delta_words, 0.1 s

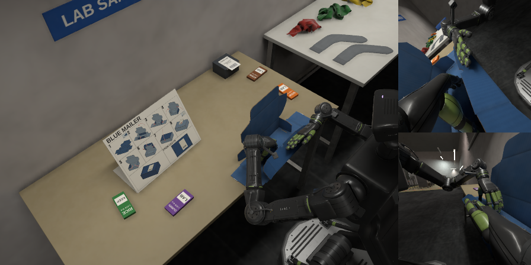R 430 1313 987, -1 69 -73, -92 -29 -26, 30, tips 55 104 74, 27 143 96, 5 153 102, -17 142 101, -33 125 84. L 239 1322 981, 1 100 4, -69 3 -72, 96, tips 15 13 122, 21 -106 124, 5 -106 125, -13 -107 121, -28 -105 102. Base. Camera 2186, -5 76 65, 100 7 0

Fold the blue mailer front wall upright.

R right 1 down 12 away 1 tipnear 2 tipright 5t500500500i501500501m500500500r499503496l473481510 L down 16 near 3 tipnear 1 cw 1 close 7t496494501i500500500m502509502r500500500l499499500 B500500500
